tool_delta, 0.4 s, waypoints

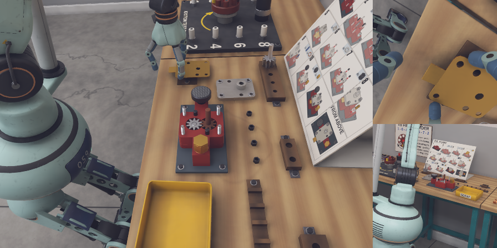R -76 508 739, 0 100 1, 100 0 -5, 91, tips 0 -53 147, 47 27 147, -47 27 147. Base. Camera 1359, -5 72 69, 100 7 0

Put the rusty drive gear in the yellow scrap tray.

R500500491500500500502t500498500i501501500m499500500 B500500500
